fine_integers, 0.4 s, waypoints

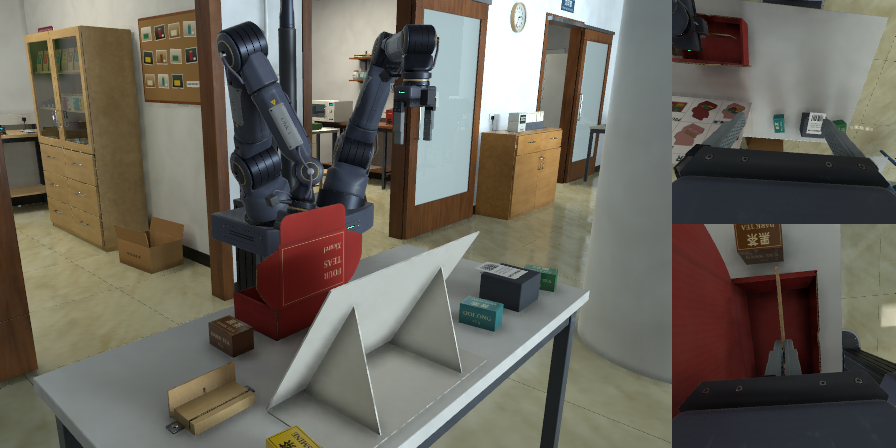R 301 -297 127, 0 -26 -96, -100 0 0, 2. L 445 -19 418, 0 0 -100, 0 100 0, 110. Base. Camera 1168 -1071 538, -66 71 -26, 73 68 1
30129,-29699,12723,20776,-20821,2782,233,44532,-1895,41776,-1,-31398,-27,11000,0,0,0

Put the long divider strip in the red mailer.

30991,-29712,10560,20864,-20744,2768,24,44544,-1893,41775,0,-31406,-14,11000,4,5,-1
